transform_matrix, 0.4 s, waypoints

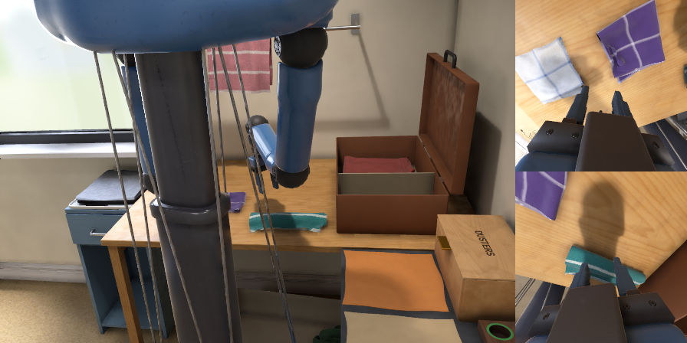R 415 20 869, -1 -11 -99, 76 -64 7, 45. L 389 313 869, 9 -7 -99, -39 -92 2, 45. Base. Camera -895 -507 1516, 85 37 -38, 37 -93 -8
right matrix: 0.646 0.764 -0.007 0.415 0.758 -0.642 -0.114 0.020 -0.091 0.068 -0.994 0.869; gripper: 0.045
left matrix: 0.916 -0.390 0.091 0.389 -0.385 -0.921 -0.065 0.313 0.110 0.025 -0.994 0.869; gripper: 0.045
base: 0.000 0.000 0.000

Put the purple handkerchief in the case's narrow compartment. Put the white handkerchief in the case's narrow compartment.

right matrix: 0.923 0.384 -0.017 0.455 0.384 -0.923 0.000 0.129 -0.016 -0.007 -1.000 0.847
left matrix: 0.998 0.056 0.033 0.412 0.058 -0.997 -0.047 0.450 0.030 0.049 -0.998 0.846
